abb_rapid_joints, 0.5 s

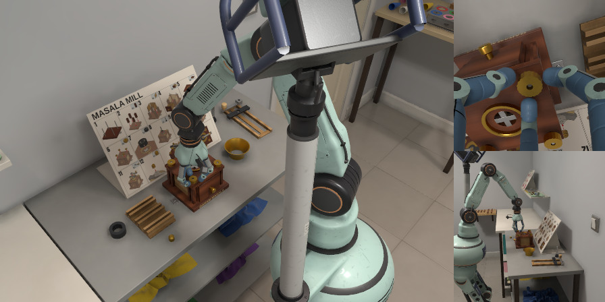R joints -19 17 123 -4 34 -20, 368 125 121, 0 -1 -100, 74 67 0, 31, tips 0 -24 146, 21 12 147, -21 12 147. Torso joints 305. Base. Camera -315 669 1049, 51 -52 -68, -70 -72 2
MoveAbsJ [-18.7,16.6,123.5,-3.9,34.4,-20.4], vmax, fine, tool0;
g_MoveTo 31.5;
Set_thumb [0.0,-23.8,146.2];
Set_index [20.5,12.0,146.7];
Set_middle [-20.6,11.5,146.5];
Set_torso [304.6];
Set_base [0.0,0.0,0.0];

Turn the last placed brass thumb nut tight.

MoveAbsJ [-19.0,16.6,123.4,-3.7,34.4,-87.0], vmax, fine, tool0;
Set_thumb [0.0,-23.9,146.2];
Set_index [20.4,11.9,146.8];
Set_middle [-20.7,11.6,146.4];
